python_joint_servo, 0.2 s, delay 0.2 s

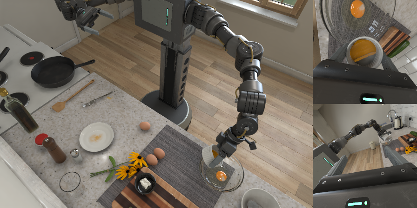R joints 70 39 -44 110 -43 33 -86, 474 -46 408, -18 98 -7, 97 16 -19, 110. L joints 99 63 -109 45 -60 28 2, 596 674 137, 45 -18 -88, 89 23 40, 89. Torso joints 806. Camera 1055 721 959, -50 -38 -77, -62 78 1
right.servo_j([1.230, 0.672, -0.775, 1.923, -0.753, 0.578, -1.502])
right.gripper.move(0.110)
left.servo_j([1.733, 1.100, -1.910, 0.789, -1.055, 0.489, 0.027])
left.gripper.move(0.089)
torso.move(0.806)

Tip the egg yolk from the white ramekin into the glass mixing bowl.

right.servo_j([1.229, 0.673, -0.774, 1.926, -0.752, 0.577, -1.501])
left.servo_j([1.562, 1.158, -1.748, 0.671, -0.871, 0.742, 0.100])
left.gripper.move(0.079)
